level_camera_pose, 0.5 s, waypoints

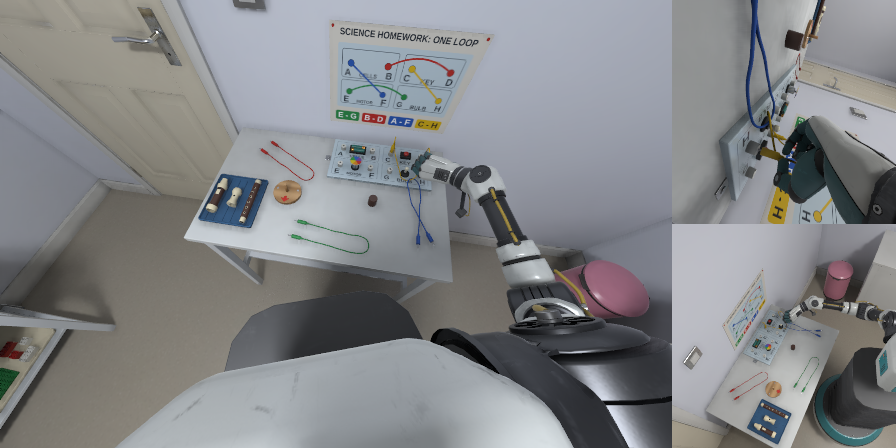R 304 569 538, 3 42 91, -100 0 4, 0, tips 17 36 106, 18 58 108, 7 44 75, -10 40 66, -22 39 59. Base. Head -9 57. Camera 637, 1 88 47, 100 -1 0
R576642385503542591400500504000t500500500i500500500m500500500r500500500l500500500 B500500500 E500500

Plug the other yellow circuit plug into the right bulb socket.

R576644384503542591400500503000t501508495i502488495m500500498r500500497l500500498
